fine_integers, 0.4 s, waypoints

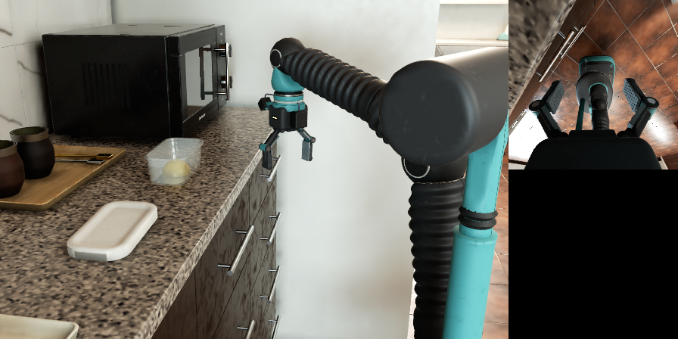R 489 28 907, 0 0 -100, 0 -100 0, 96. Camera -418 728 1274, 79 -53 -31, -56 -83 -1
48876,2825,90705,31414,-2,-1,9600

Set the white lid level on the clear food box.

45668,9520,93967,31586,1935,1381,5599
